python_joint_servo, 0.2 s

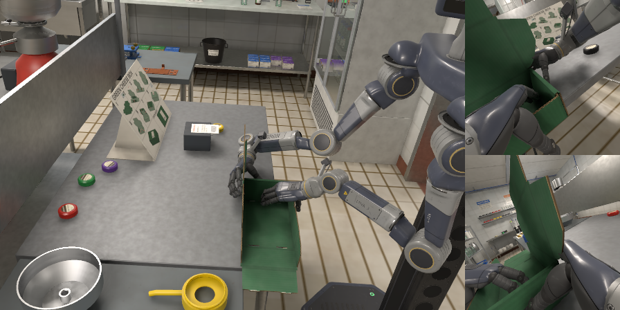R joints 0 41 43 32 46 -103 -53, 509 -83 58, -46 80 -39, 76 58 28, 96, tips 15 -23 119, 21 107 124, 4 106 125, -13 106 122, -28 103 103. L joints -11 -1 -32 99 -14 -50 37, 406 -72 17, 11 -29 -95, -96 22 -18, 96, tips 15 13 123, 14 -104 124, 3 -106 125, -13 -107 122, -28 -104 102. Torso joints 609. Base. Camera 588 966 840, 0 -85 -53, -100 -3 6
right.servo_j([-0.005, 0.713, 0.756, 0.567, 0.805, -1.795, -0.932])
right.gripper.move(0.096)
right.move_thumb(0.015, -0.023, 0.119)
right.move_index(0.021, 0.107, 0.124)
right.move_middle(0.004, 0.106, 0.125)
right.move_ring(-0.013, 0.106, 0.122)
right.move_little(-0.028, 0.103, 0.103)
left.servo_j([-0.187, -0.019, -0.554, 1.722, -0.246, -0.876, 0.652])
left.gripper.move(0.096)
left.move_thumb(0.015, 0.013, 0.123)
left.move_index(0.014, -0.104, 0.124)
left.move_middle(0.003, -0.106, 0.125)
left.move_ring(-0.013, -0.107, 0.122)
left.move_little(-0.028, -0.104, 0.102)
torso.move(0.609)
base.move(0.000, 0.000, 0.000)

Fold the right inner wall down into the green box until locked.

right.servo_j([-0.038, 0.693, 0.771, 0.585, 0.829, -1.780, -0.940])
right.move_thumb(0.015, -0.008, 0.125)
right.move_index(0.021, 0.106, 0.124)
right.move_little(-0.028, 0.105, 0.103)
left.servo_j([-0.213, -0.003, -0.580, 1.698, -0.278, -0.865, 0.684])
left.move_thumb(0.015, 0.011, 0.124)
left.move_index(0.022, -0.103, 0.125)
left.move_middle(0.004, -0.106, 0.125)
